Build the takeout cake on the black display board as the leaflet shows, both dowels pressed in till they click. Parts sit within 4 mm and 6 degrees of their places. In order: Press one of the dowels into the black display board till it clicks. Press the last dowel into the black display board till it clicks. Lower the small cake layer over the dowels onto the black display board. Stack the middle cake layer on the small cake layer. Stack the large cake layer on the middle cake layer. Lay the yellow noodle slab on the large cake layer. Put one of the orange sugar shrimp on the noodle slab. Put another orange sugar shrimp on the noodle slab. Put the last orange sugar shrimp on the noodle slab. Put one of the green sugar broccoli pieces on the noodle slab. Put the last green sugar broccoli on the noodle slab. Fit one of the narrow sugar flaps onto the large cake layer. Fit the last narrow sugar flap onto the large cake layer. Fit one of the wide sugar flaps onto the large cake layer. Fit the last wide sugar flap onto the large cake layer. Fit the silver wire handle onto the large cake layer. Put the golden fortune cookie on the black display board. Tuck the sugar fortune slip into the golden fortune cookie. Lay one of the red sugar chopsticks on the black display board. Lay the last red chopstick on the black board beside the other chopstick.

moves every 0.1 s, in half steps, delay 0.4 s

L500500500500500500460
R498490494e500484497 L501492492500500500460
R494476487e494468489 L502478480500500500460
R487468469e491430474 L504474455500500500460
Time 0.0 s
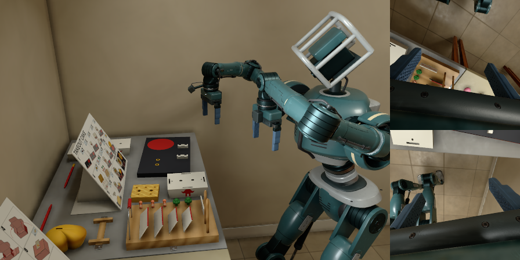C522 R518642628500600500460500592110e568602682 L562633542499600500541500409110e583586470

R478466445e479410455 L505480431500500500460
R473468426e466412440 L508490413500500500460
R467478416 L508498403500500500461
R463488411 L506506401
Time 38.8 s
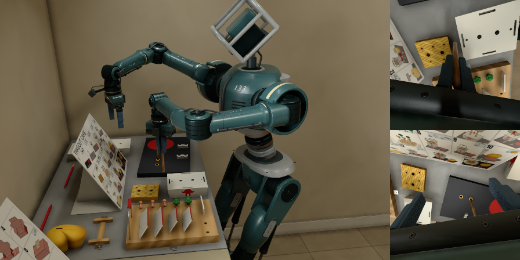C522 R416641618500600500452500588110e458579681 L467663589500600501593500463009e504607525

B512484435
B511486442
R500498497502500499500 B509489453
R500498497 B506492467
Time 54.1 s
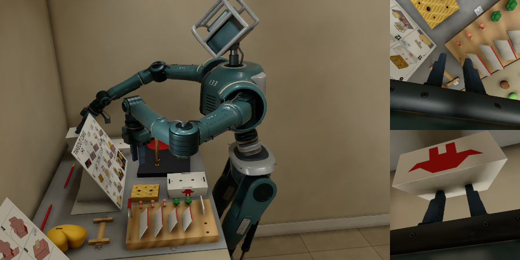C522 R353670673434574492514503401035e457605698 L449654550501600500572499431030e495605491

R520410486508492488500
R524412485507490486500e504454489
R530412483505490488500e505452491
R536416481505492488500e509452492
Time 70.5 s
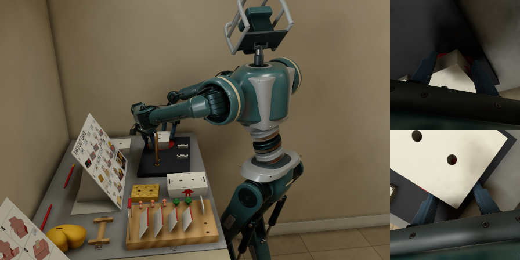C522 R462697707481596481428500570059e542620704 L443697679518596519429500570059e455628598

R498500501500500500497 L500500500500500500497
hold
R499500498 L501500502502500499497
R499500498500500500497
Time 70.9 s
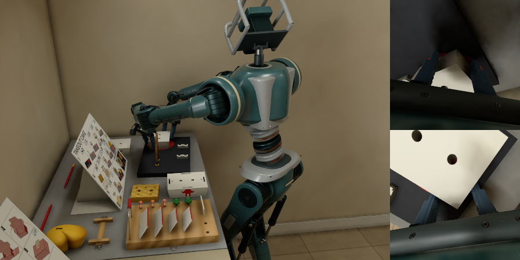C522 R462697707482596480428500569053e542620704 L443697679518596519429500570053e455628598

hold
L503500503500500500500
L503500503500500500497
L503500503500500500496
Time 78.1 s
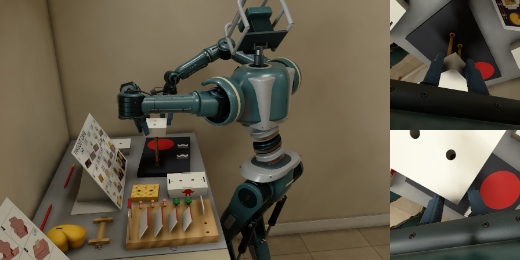C522 R464658657482597482429500570039e539578695 L444658627518597518429500570037e449596544

R505516493498508501500 L500516510502510499500
R502518493498506501500 L500520510503506500500e498496510
R501518494 L501520507e498500507
R498516494 L502516506e498504504
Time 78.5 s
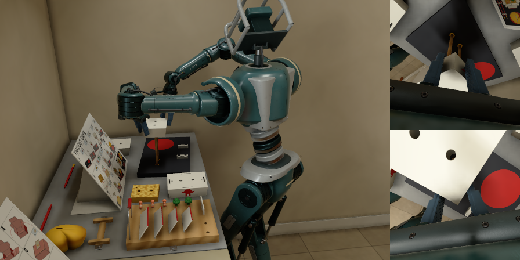C522 R465658657481597483431500572039e539578695 L443659628519597518431500572037e449596545

R498508494 L504508505
R498502494
R498498494497500503500
hold
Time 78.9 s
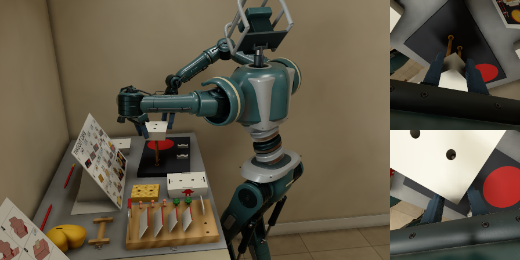C522 R466663657481597483433500574038e538578695 L443663629519597517434500575037e448596547

R496500495 L504500505
R495512494 L503514503
R494526492 L503528503
R495536491498498501500 L501536502
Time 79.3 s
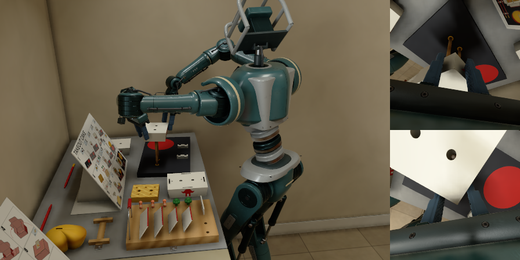C522 R466664656481597483433500574038e538579695 L443664629519597517434500575037e448596547

R494540492 L503542503502498499500
R494546492 L503548503
R494554492 L503554503
R494558492 L504558505
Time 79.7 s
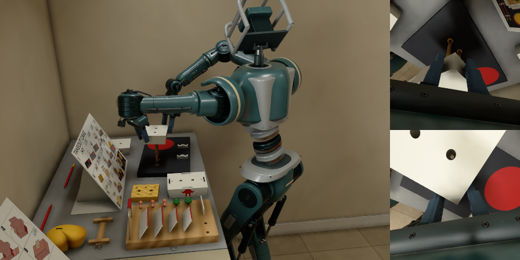C522 R465668656481597483433500574038e537581694 L443668628519597517434500575037e448598547

R495556494 L504558505
R495556494 L505558506
R494554492 L505556506
R495544491 L502544506
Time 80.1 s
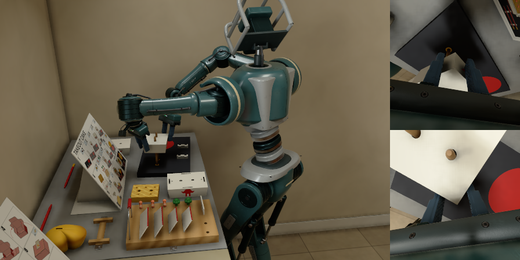C522 R465679656481597483432500574038e534587693 L443680628519597517433500574037e447601549

R495528491 L504530507
R495514491 L504514507
hold
R495498494
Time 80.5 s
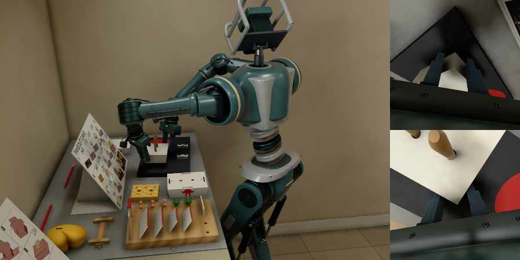C522 R465692656482597483432500574038e532596692 L443692628519597517433500574037e447606552

R495498494497500503509
L504498505502500499497
L504498505502500499509
hold
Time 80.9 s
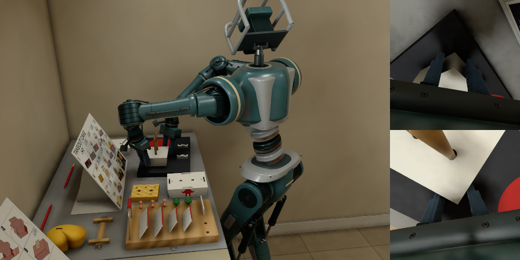C522 R465695656481597483432500574038e531599691 L443695628519597517433500574036e446608553

L504498507
R497502490 L502502509504500499500
R498508488497500503500 L503508510
R499512486 L503510510504500499500
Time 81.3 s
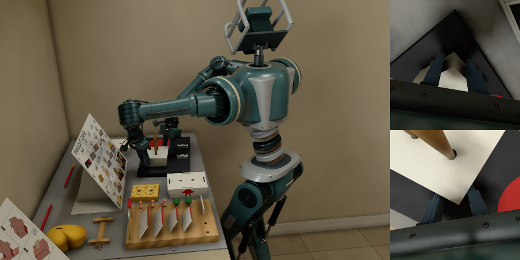C522 R465695656481597483433500574039e531599691 L443695628519597516433501575037e446608553

R499510486497498503529 L502510509504500499531
R502506490497498503500 L498504507e498496507
R506506495 L493504501e500496500
R507502505 L491502492
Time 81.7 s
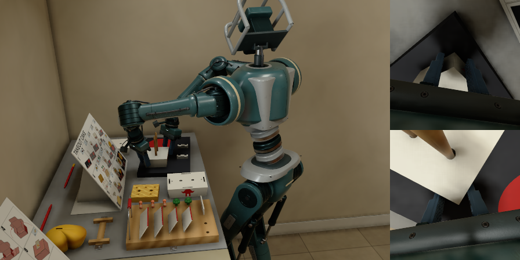C522 R465696657481597484434500575039e531599691 L443697627520597517434501575037e446608553

R505500506 L495500494
hold
hold
hold
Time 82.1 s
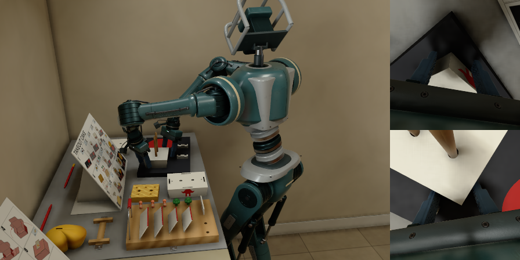C522 R466697656480596483433500575062e531600691 L442698628520596518434500575065e446608554

R504480502 L496484495
R509458508500500500472 L494464492
R512436518 L490444490
R515424527500502497500 L487430487
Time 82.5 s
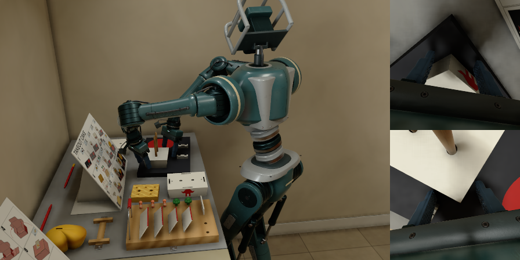C522 R466697656480596482433500574068e532599692 L442698627520596518434499575068e446608554

R511420548502508493500 L486418486
R508426569504512489500 L487410487
R505434584507514486500 L491404492
R501442592508516485500 L496406495
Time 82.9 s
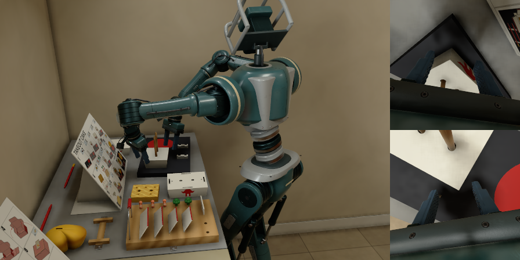C522 R468687659480596482433500575053e534593695 L440689625520596519434499575068e447606550

R500448594508518485500 L500418500
R498454598510518487500 L505430506e503472500
R498458601510518487500 L510452510e501478504
R496462599508518488500 L513474510
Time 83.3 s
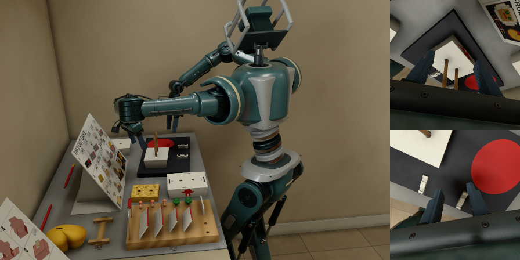C522 R470671675486598488441502581040e541583700 L437669623520596519434499575068e449600544

R495472595508514491500 L509490508499502498500
R496484583506510492500
R495494563505506493500
R496502539503504497500
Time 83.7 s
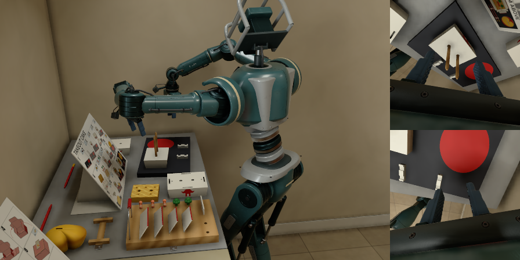C522 R470661696495600495453502588040e543581702 L439656625520596519433499575068e450595543

R497502518
R499500506
R500500500
hold
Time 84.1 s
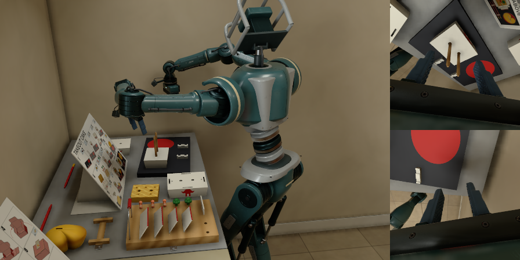C522 R469658713501600499459501591040e541585702 L439655625520596518434500575068e449595544

hold
B500500504
B501499512
B501499520
B502499528
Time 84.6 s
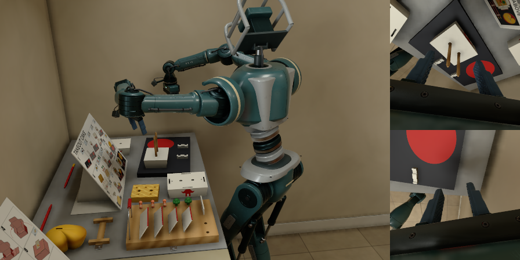C522 R469658714500600500460500592040e541586702 L439655625520596518434500575068e449595544

B502499535
B503498543
B503497550
B504497556
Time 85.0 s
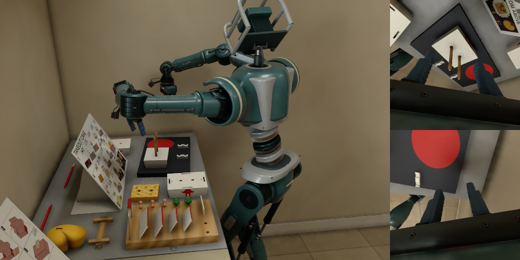C522 R464658710500600500456500590040e538586701 L439655620520596519431500572068e451595540

B504497562
B504497567
B505497571
B505497575
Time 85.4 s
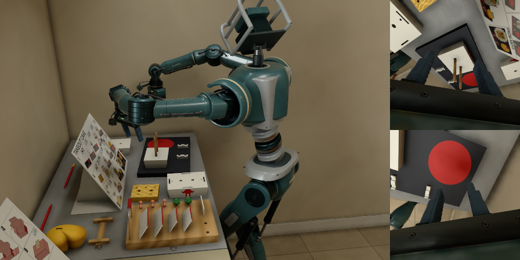C522 R450658696500600500444500583040e525586698 L437655603517596521422500562068e460595527

B505497578
B505496580
B505496581
B505496581
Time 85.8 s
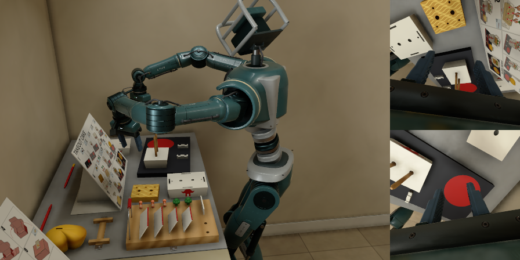C522 R433658671500600500428500569040e506586689 L439655578512596524410500544068e477595509

B506496582
B506496581
B505497579
B505497576
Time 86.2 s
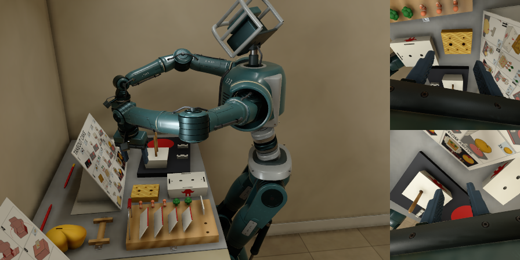C522 R420658638500600500413500549040e487586674 L449655549506596527402500521068e502595492

B505497573
B504497568
B504497563
B504497558
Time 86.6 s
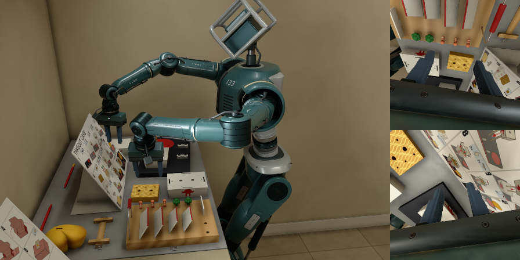C522 R415658603500600500404500527040e471586654 L465655524499596527400500497068e531595481

B504498551
B503498544
B502498537
B501498530
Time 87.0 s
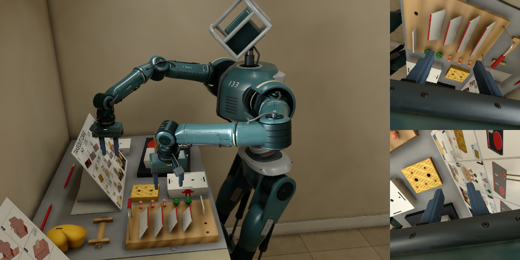C522 R418658574500600500400500507040e462586634 L482655507493596526403500476068e557595478

B501499522
B501500514
hold
hold
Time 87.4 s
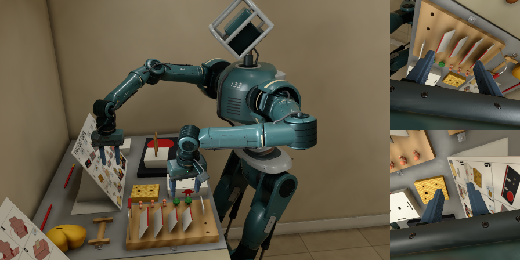C522 R422658556500600500400500494040e458586620 L495655498490596525407500464068e574595479

hold
hold
hold
R498480517
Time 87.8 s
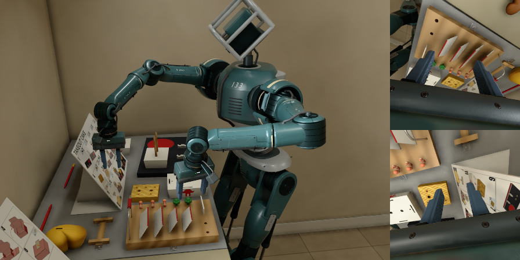C522 R424658551500600500400500490040e458586616 L499655495489596525408500461068e580595480

R494460536500496500500
R489446559497486500500
R486444574494474499500
R482450588492462499500
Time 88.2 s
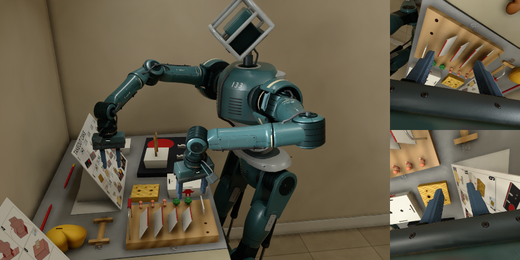C522 R424658551500600500400500490040e458586616 L499655495489596525408500461068e579595480

R483464595490452500500e476478616
R482474598488442502500e478498624
R479482597487436503500e486510621
R479488597487432506500
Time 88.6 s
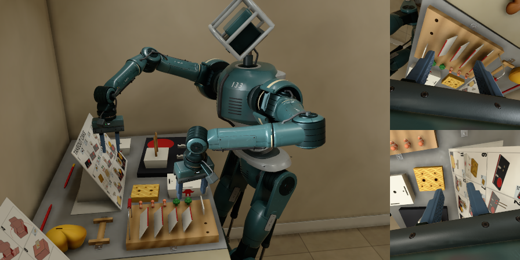C522 R421646565500600497403499476040e454576630 L499655495489596525408500461068e579595480

R481490596488432507500
R481494599486434509500
R482500598485434510500
R481504596487434513500
